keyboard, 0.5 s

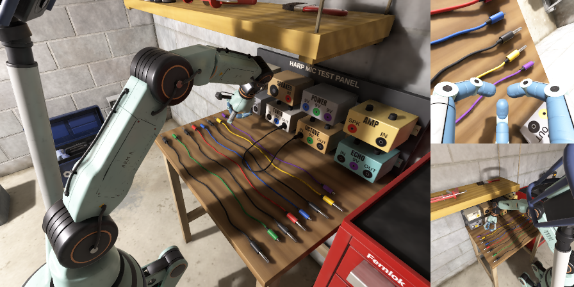R 45 484 821, -28 86 42, 49 -25 84, 18, tips 0 -19 132, 14 8 131, -14 8 131. Base. Camera 535, -3 60 80, 100 6 0

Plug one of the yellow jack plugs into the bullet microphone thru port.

> a7 f1 w8 k3 e9 j4 z4
